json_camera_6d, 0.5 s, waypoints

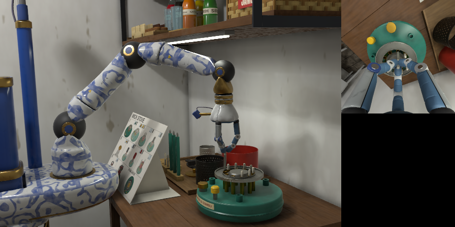R 179 114 1269, 4 99 14, 60 -13 79, 2, tips 0 -9 146, 8 4 146, -9 5 147. Base. Camera 500, -3 -99 -14
{"arm": {"position": [0.179, 0.114, 1.269], "rotation": [-0.795, -0.052, 0.604, 0.605, -0.134, 0.785], "gripper": 0.002, "thumb": [0.000, -0.009, 0.146], "index": [0.008, 0.004, 0.146], "middle": [-0.009, 0.005, 0.147]}, "base": [0.000, 0.000, 0.000]}

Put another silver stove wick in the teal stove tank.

{"arm": {"position": [0.179, 0.147, 1.274], "rotation": [-0.795, -0.046, 0.605, 0.605, -0.139, 0.784], "gripper": 0.000, "thumb": [0.000, 0.002, 0.141], "index": [-0.006, -0.001, 0.138], "middle": [0.005, -0.003, 0.138]}, "base": [0.000, 0.000, 0.000]}
